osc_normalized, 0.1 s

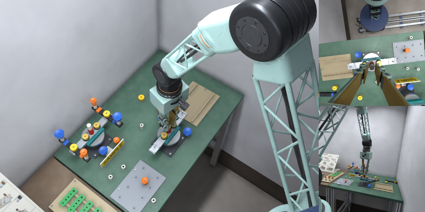R 626 -117 163, 0 0 -100, 25 97 0, 25. Base. Camera 240 432 1312, 34 -43 -84, -80 -60 -1

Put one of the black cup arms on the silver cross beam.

[0.015, -0.021, 0.068, 0.001, -0.001, 0.007, 0.72, 0.000, 0.000, 0.000]
